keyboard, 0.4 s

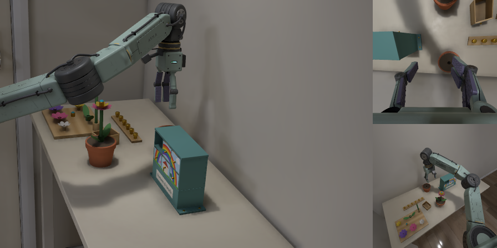R -12 557 1485, 3 99 -12, -38 13 92, 76. Base. Camera 746, 3 39 92, 100 -8 0

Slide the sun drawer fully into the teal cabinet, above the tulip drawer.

> a43 f41 w72 q7 j7
